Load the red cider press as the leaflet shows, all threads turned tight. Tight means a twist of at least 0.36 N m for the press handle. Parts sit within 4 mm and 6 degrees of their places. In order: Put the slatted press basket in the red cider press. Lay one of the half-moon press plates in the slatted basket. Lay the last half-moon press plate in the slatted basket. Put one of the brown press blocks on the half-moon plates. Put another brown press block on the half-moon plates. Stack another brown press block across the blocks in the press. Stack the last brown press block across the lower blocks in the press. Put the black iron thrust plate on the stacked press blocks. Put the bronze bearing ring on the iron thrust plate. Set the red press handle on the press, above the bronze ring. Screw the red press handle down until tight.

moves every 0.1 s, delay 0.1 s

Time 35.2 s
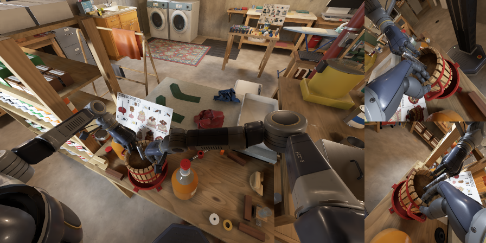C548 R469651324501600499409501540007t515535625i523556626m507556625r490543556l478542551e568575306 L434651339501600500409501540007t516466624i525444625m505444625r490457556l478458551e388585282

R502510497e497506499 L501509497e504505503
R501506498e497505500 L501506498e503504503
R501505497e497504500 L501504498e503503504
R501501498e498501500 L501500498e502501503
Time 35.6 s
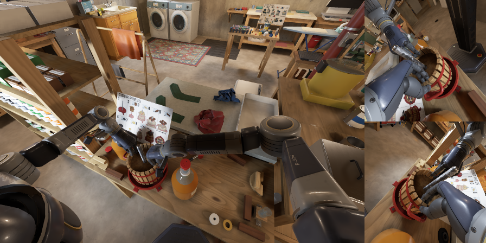C548 R469656324501600500409501540007t515535625i523556626m507556625r490543556l478542551e567578306 L434656339501600500409501541007t515465624i522443625m505443625r490457556l478458551e389588283

R501501498t502521492i498488495m499492497e498499500 L501500498t501481493i499511496m500508496e501499503
R501500498t500505498i500497499m500498499 Lt500495499i500503499m500502499
R501499498500500500500t500499500i500501500m500501500 L501499499t500501500i500499500m500499500
Rt500498500i500503500m500503500 Lt500502500i499497500m500497500
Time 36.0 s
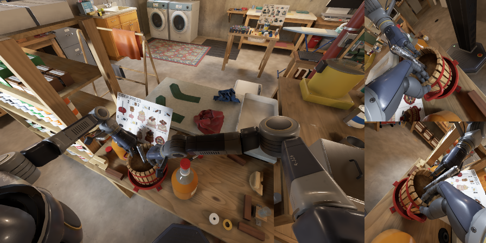C548 R469656324501600500409500540009t515533625i524557626m507557625r490543556l478542551e567578307 L434656340501600500409501541009t515467624i523443625m505443625r490457556l478458551e388587283

Rt500498500i500504500m500504500 Lt500503500i500496500m500496500
Rt500496500i500507500m500506500r500500501l500500501 Lt500504500i500494500m500494500r500501501l500500501
Rt500494499i500508499m500507500r500499502l501498503 Lt500505500i501494500m500494500r500502504l500502504
Rt500497499i500505499r500498506l501497504 Lt500503500m501496500r500501503l500501503
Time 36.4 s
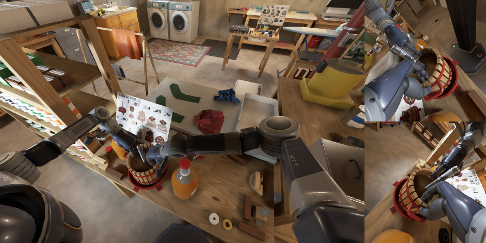C548 R469656324500600500409500540018t515529625i524563626m507562625r490543557l478542551e567578307 L434656340501600500409500541018t515470624i523437625m505437625r490457556l478458551e388587284

Rt500499500r500499504l500499504 Lm501498500r500502506l500501504
Rl500499502 Lr500501504
Rr500500502l500500502 L501499499r500500504l501502504
R501499499 Lr500500503
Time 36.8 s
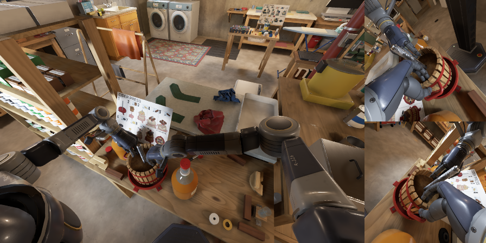C548 R469656324501600500409501540024t515527625i524566625m507566625r490541561l478540556e567578307 L434656340501600500409500541023t515473624i523435625m506435625r490460562l478460556e388587284

Rr500500502l500500503 Ll501501503
Rr500500502l501500502 Lr500500502
Rt500499500i500501501m499502501r500500502 Lt500501500i500498500m500498500r500500501
R502490498i500501501r500500502l501500501 L500490499
R503478498i500501500m500501500 L499477500
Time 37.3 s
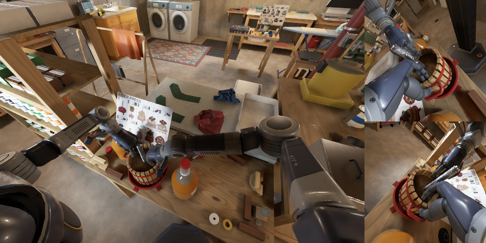C548 R469656324501600500409501541024t515527625i524566625m507566625r490541564l479539558e567578307 L434656340501600500409500541024t515473624i523434625m506434625r490459565l479461559e388587284

R505466497r500499501e507478503 L497465500
R508458496r500499501 L494457501
R511452495 L490451502e493475502
R515448494 L487448504e494471504
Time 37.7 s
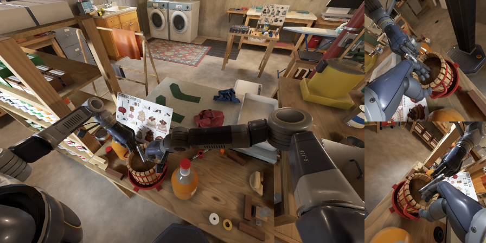C548 R471642323500600500409500541026t515527625i524567625m507567625r490540566l479539559e571570307 L432642341501600500409500541026t514474624i523433625m506433625r490459566l479461559e386582283

R516448493 L487447504e496473504
R515450493 L487450503e498476505
R512460495 L490459503e499479503
R508472496 L493471502
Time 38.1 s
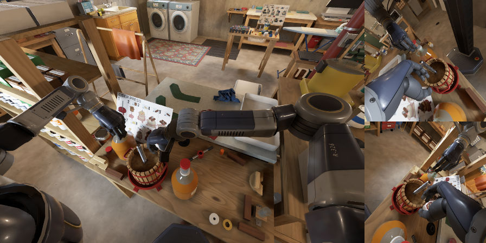C548 R478618321500600500409500541026t515527625i524567625m507567625r490540566l479539559e580555305 L425618343500600500409500541026t514474624i523433625m506433625r490459566l479461559e383568284

R504484498 L497484501
R502494498 L499495500
hold
L501499498
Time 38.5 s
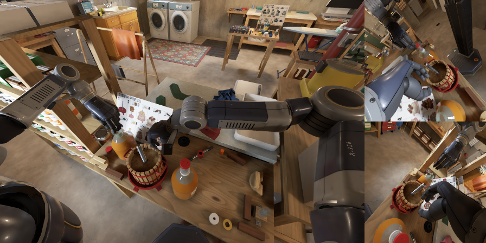C548 R479612320501600500409501540026t515527625i524567625m507567625r490540566l479539559e581553304 L424612344501600500409501541026t514474624i523433625m506433625r490459566l479461559e383566284

hold
B497505500
B490516500
B482529499
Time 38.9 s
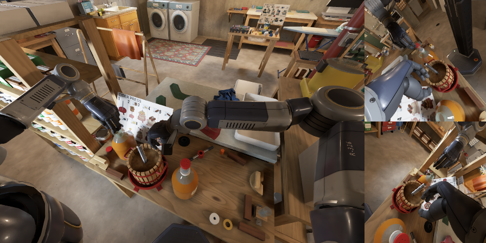C548 R478612320500600499409500541026t515527625i524567625m507567625r490540566l479539559e579553303 L423612343500600500409500541026t514474624i523433625m506433625r490459566l479461559e381566283

B476539499
B473545500
B472546500
B475541500
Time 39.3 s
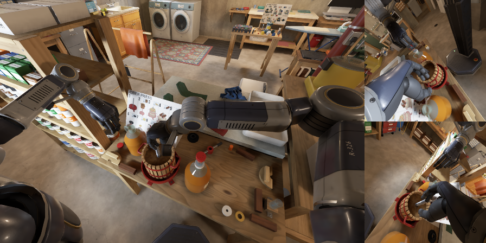C548 R479612320501600500409501540026t515527625i524567625m507567625r490540566l479539559e584553306 L423612343501600500409500541026t514474624i523433625m506433625r490459566l479461559e386566285

B480532499
B488519500
hold
hold
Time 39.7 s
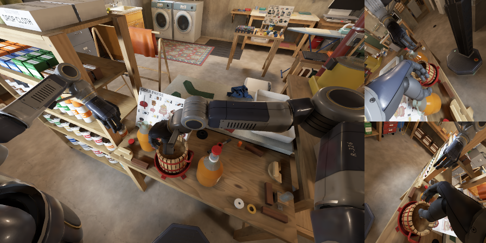C548 R481612321501600500409501541026t515527625i524567625m507567625r490540566l479539559e584553305 L425612344501600500409501541026t514474624i523433625m506433625r490459566l479461559e386566286

hold
hold
hold
hold
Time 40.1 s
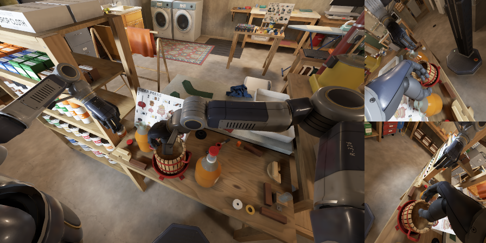C548 R479612320500600500409500541026t515527625i524567625m507567625r490540566l479539559e580553304 L423612343500600500409500541026t514474624i523433625m506433625r490459566l479461559e382566284

hold
hold
hold
R502501499 L502500499
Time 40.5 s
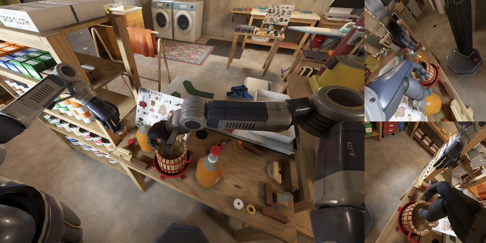C548 R479612320501600500409501540026t515527625i524567625m507567625r490540566l479539559e581553304 L424612344501600500409500541026t514474624i523433625m506433625r490459566l479461559e383566284

R500505498e499506501 L500505498e500506501
R499513498e499514500 L499513498e501514501
R500520498e500522500 L500520498e501522502
R501525499e500526500 L501524499e501525502
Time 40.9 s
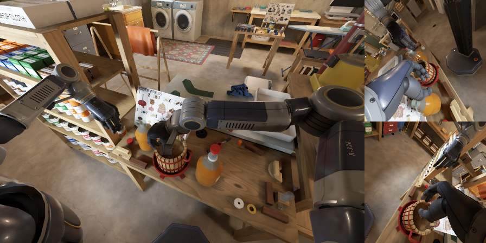C548 R479613320501600500409501541026t515527625i524567625m507567625r490540566l479539559e581553305 L423612343501600500409500541026t514474624i523433625m506433625r490459566l479461559e383566284

R502527499e500527501 L502527499e501526502
R502523499e500524500 L502523499e501523502
R501520499e499522500 L501520499e501521502
R500517498e499520500 L501517498e501520502
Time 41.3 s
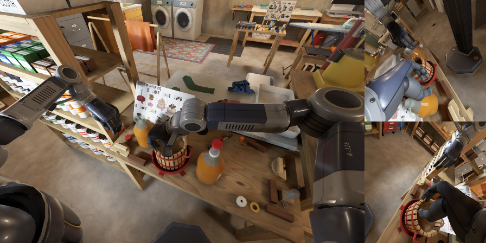C548 R479614320500600500409501541026t515527625i524567625m507567625r490540566l479539559e581553304 L423614343501600500409500541026t514474624i523433625m506433625r490459566l479461559e383566284

R500511498e500515500 L501511498e501515502
hold
hold
hold
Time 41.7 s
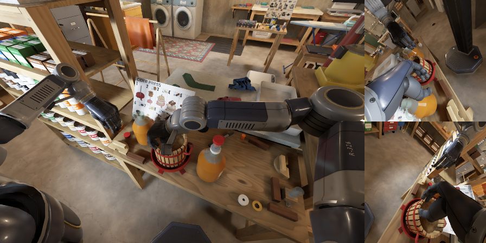C548 R479612320500600500409500540026t515527625i524567625m507567625r490540566l479539559e581553304 L424612343501600500409501541026t514474624i523433625m506433625r490459566l479461559e383566284

hold
R501500499
R506499500500502500500t500494500i500506500m500507500
R519495500499509500500t500493500
R534490501499517500500i500505500
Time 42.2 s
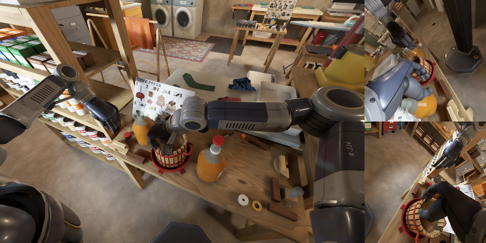C548 R480613320501600500409501542028t515525625i524569625m507568625r490540566l479539559e582553304 L424613343501600500409500541026t514474624i523433625m506433625r490459566l479461559e383566284

R548486501499524501500e536482477
R557483502498528501500e540479470
R559482502498529501500e539482466
R558483502498529501500 L500499499
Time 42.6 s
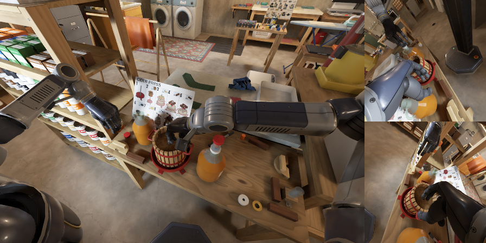C548 R499606321499600498428501569039t515520625i524573625m507574625r490540566l479539559e597546294 L424612343501600500409501541026t514474624i523433625m506433625r490459566l479461559e383566284

R559483502498529501500e536502463
R559483502498529501500e534518465
R559483503498530502500e529515464
R559484503498530502500e524516466
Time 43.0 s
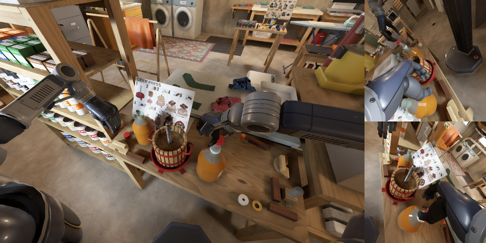C548 R524599323495600496465502594039t515520625i524574625m507574625r490540566l479539559e613546278 L423612344501600500409501541026t514474624i523433625m506433625r490459566l479461559e383566284

R559487502498529501500e519512467
R557493501499529502500
R554503501499530502500
R551513502499530502500e509506475
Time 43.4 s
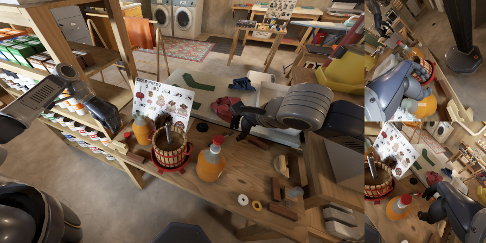C548 R549594324490599498509503600039t515520625i524574625m507574625r490540566l479539559e622551262 L423612344501600500409500541026t514474624i523433625m506433625r490459566l479461559e383566284

R549524502500529502500e507508477
R547533501500529501500
R545538500501529501500
R545540501501529502500
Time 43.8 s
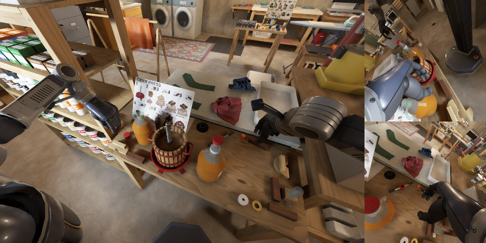C548 R571604325486599503552505585039t515520625i524574625m507574625r490540566l479539559e626555251 L423612344500600500409500541026t514474624i523433625m506433625r490459566l479461559e383566285

R545540501501529502500e501522491
R544540500501530501500e501520494
R543540500502530501500e498524498
R544540501502529501500e497526499
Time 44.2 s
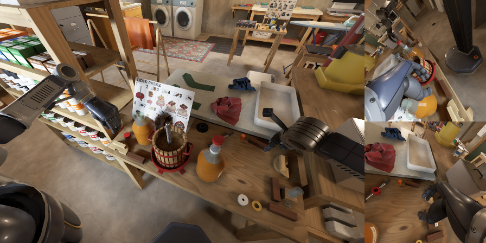C548 R591622326486598511584506555039t515520625i524574625m507574625r490540566l479539559e626566246 L423612344500600500409500541026t514474624i523433625m506433625r490459566l479461559e383566285

R544540501502529501500e496525501
R543540500502529501500e494526504
R543540501502529500500e493526507
R543540501502529500500e491526510
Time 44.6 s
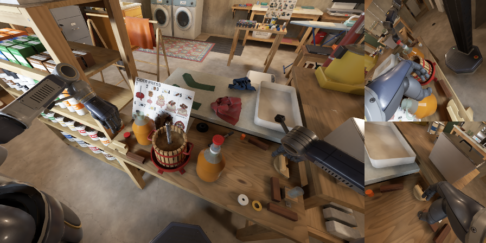C548 R610639327490598519599507513039t515520625i524574625m507574625r490540566l479539559e625577245 L423612344500600500409500541026t514474624i523433625m506433625r490459566l479461559e383566285

R541539501502529500500e490524512
R536534501502525500500e490520514
R527525500502519499500e492514512
R517515499501512499500
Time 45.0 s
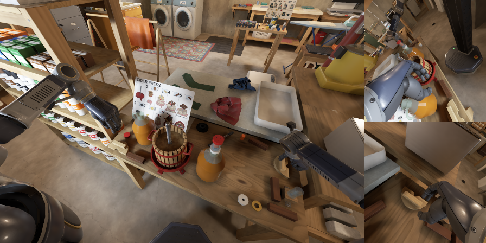C548 R628657328499597524596508472039t515520625i524574625m507574625r490540566l479539559e621587250 L423612344500600500409500541026t514474624i523433625m506433625r490459566l479461559e383566284

R508506499
R502501499501501500500
hold
R499499499500500500500
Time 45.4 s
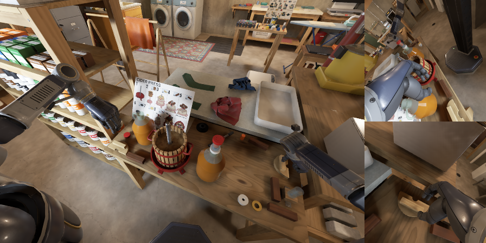C548 R633661328502597525592508461039t515520625i524574625m507574625r490540566l479539559e619590251 L423612344500600500409500541026t514474624i523433625m506433625r490459566l479461559e383566284

R499502500t501503500i500499500
R499510500t501508499i500497500m500497500r500500499
R498517500t500502500i500499500m499500500r500501500
R498520499t500506499i500497500m500497500r500500499
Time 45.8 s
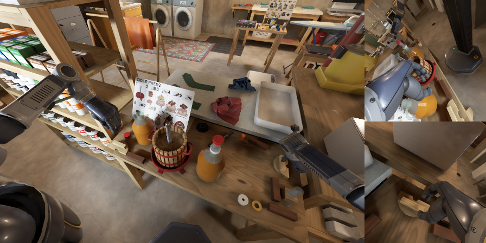C548 R633664328502597525592508461033t515524624i524572625m507573625r490540566l479539559e618592252 L423612344500600500409500541026t514474624i523433625m506433625r490459566l479461559e383566284

R499519499t500499500i500499500m500499500r500500501
R500516499t500505499i500497499m500497499r500500499e496505505
R500511499t500498500i500499500m500499500r500500501
R500505499t500502500i500498500m500499500r499500500
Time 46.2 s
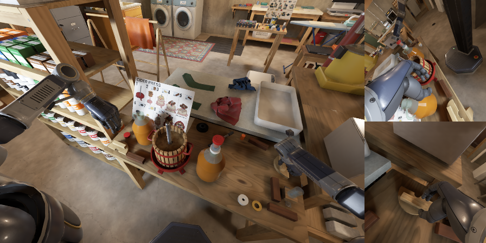C548 R633672328502597525592508461028t515527624i524569625m506571625r490540566l479539559e617595253 L423612344500600500409500541026t514474624i523433625m506433625r490459566l479461559e383566284

Rt500506499i500496500m500497500r500500498l500500498
Rt501511498i499494499m500495499r500500497
Rt500502500i500496500m500496500r500500501l500500501
Rt500497502i500492501m500490501r500500502
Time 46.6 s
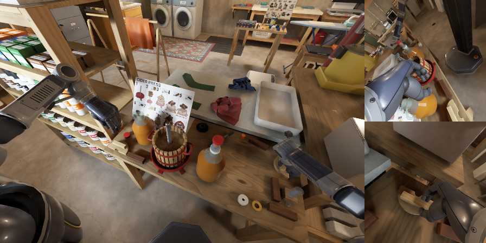C548 R633673328502597525592508461019t515533623i523565625m506567624r490540564l479539558e616595253 L423612344500600500409500541026t514474624i523433625m506433625r490459566l479461559e383566284

Rt500503499i500497499m500498499r500500501l500500501
Rt502517494i499493497m500495497r500500497l500500498
Rt503529488i498490495m499493495l501500497
Rt503525490m499491496r500500497
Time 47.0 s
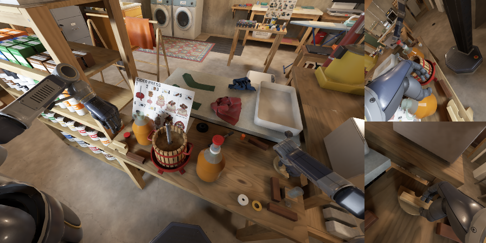C548 R633673328502597525592508461017t515532623i524563625m506564624r490540565l478539559e616595253 L423612344500600500409500541026t514474624i523433625m506433625r490459566l479461559e383566284

Rt503524490i498485495m499488495r500500497l501501498
R500500499m500487495l501501498
Rt503524490r500500497l500500498
Rt503525490r500500497l500500498
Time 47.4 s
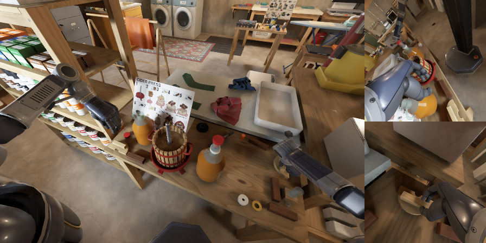C548 R633673328502597525592508461014t515534623i523563625m506563624r490540561l479540555e616595253 L423612344500600500409500541026t514474624i523433625m506433625r490459566l479461559e383566284

R500500499
Rr500501498l500501498
hold
hold
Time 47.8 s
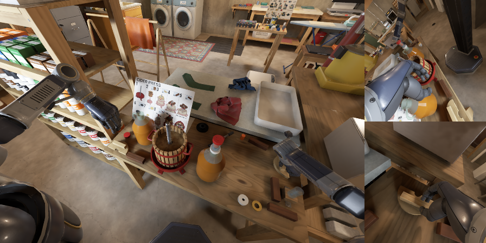C548 R633673328502597525592508461014t515533623i524562625m507563624r490541558l478541552e616595253 L423612344500600500409500541026t514474624i523433625m506433625r490459566l479461559e383566284

Rm499489495r500501498l500501498
R499500500
hold
Rr499502499
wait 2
R500485499 L497506502499494500500t501507500i500494500m500494500
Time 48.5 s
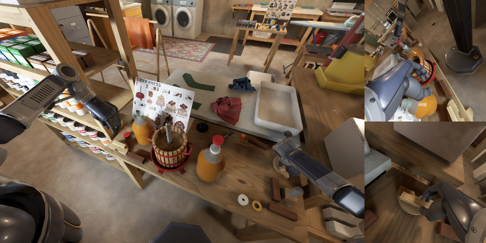C548 R632673329502597525592508461014t515533623i524562625m506563624r490543556l478542551e616595254 L423612344500600500409500541026t514474624i523433625m506433625r490459566l479461559e383566284

R498469500 L494513505498488499500
R488459505500496500500e509482501 L490520508497481498500m500495500
R475457511500491500500e508480507 L487525511497476498500t500502500e498513492
R465455516500487500500e505481512 L485527513497474498500e499513491
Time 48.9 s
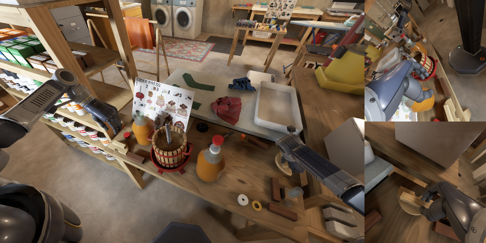C548 R630662330502597525593508463014t515534623i523563625m506563624r490543556l478542551e618590253 L421617346502600497403503524038t515480624i523427625m506427625r490459566l479461559e382570283

R460456518500486500500e502481516 L485528513497473498500e499516491
R459457519500485500500e500481519 L485528512497472497500e499518489
R459457520500485500500e498481521 L486528512497473496500e499517489
R459457520500485500500e496482524 L486528512498473497500
